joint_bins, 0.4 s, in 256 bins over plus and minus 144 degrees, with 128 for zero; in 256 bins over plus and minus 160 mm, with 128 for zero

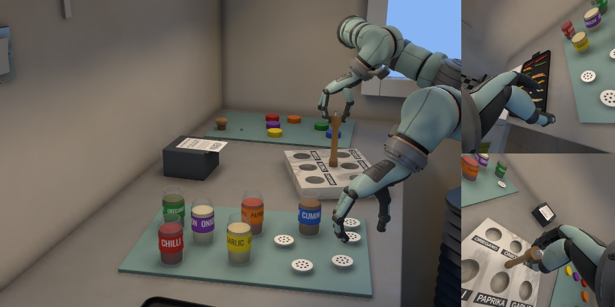R joints 115 83 -74 133 123 -122 146, 460 -229 158, 0 2 -100, 86 -51 -1, 20, tips 11 22 104, 20 55 105, 6 54 105. L joints 108 63 -79 76 101 -76 62, 697 239 138, 0 0 -100, -100 0 0, 55, tips 12 -5 104, 20 -73 106, 5 -73 105. Torso joints 153. Base. Camera 1140 851 530, -33 -88 -35, -93 36 -1

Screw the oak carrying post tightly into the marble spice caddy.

135 125 119 125 134 124 141 15 129 128 128 128 128 128 128 128 128 128 128 128 128 128 128 128 174 128 128 128 128 128 128 128 128 128 128 128 128 128
